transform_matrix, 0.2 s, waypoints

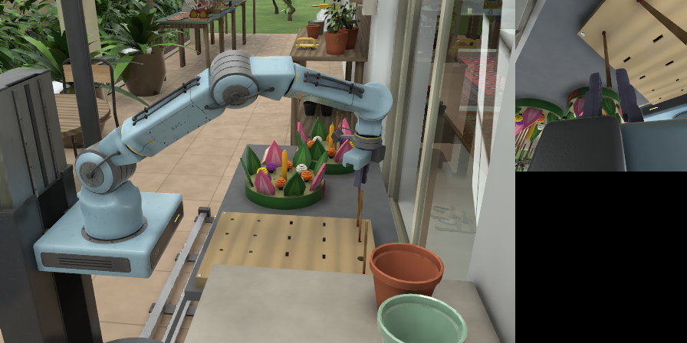R 686 68 130, -4 2 -100, -51 -86 0, 18. Base. Camera 576 -1049 629, -12 91 -40, 99 13 -1
matrix: 0.862 -0.506 -0.040 0.686 -0.506 -0.863 0.021 0.068 -0.046 0.002 -0.999 0.130; gripper: 0.018
base: 0.000 0.000 0.000

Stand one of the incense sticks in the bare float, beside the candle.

matrix: 0.862 -0.506 -0.040 0.683 -0.505 -0.863 0.022 0.066 -0.045 0.001 -0.999 0.116
